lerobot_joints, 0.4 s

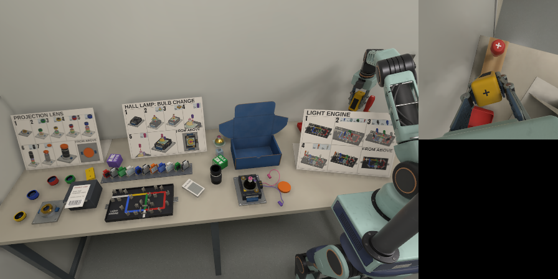R joints 6 57 -28 58 19 61 32, 671 -262 163, 10 -17 -98, -87 -49 0, 42. Torso joints 440. Base. Camera -296 610 896, 73 -3 -68, -10 -99 -5
{"j1.pos": 6.3, "j2.pos": 56.9, "j3.pos": -28.0, "j4.pos": 57.7, "j5.pos": 18.6, "j6.pos": 60.8, "j7.pos": 32.0, "grip.pos": 30, "t1.pos": 439.8, "forward.pos": 0.0, "left.pos": 0.0, "turn_left.pos": 0.0}

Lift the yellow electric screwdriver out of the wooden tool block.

{"j1.pos": 7.0, "j2.pos": 53.8, "j3.pos": -27.2, "j4.pos": 54.3, "j5.pos": 16.3, "j6.pos": 66.6, "j7.pos": 33.1, "grip.pos": 24, "t1.pos": 440.1, "forward.pos": -0.1, "left.pos": 0.2, "turn_left.pos": 0.0}
